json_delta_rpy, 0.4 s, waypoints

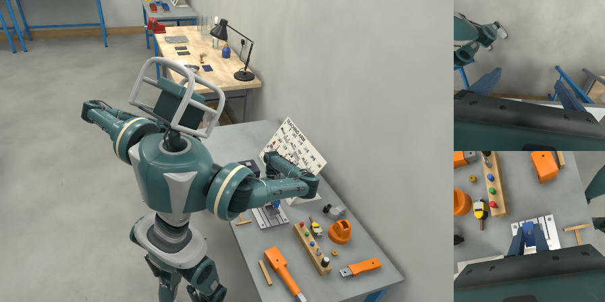R 427 -227 892, -32 -40 -86, -79 61 1, 20. L 300 344 930, 0 0 -100, 71 70 0, 110. Base. Camera -530 -558 1956, 66 43 -62, 57 -82 5

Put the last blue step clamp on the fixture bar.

{"right": {"position": {"x": 1.0, "y": 5.6, "z": -10.0}, "rotation": {"roll": 0.2, "pitch": -0.2, "yaw": 0.0}, "grip": 0.01}, "left": {"position": {"x": -0.1, "y": 0.0, "z": -0.6}}, "base": {"forward": 0.0, "left": 0.1, "turn_left": 0.0}}
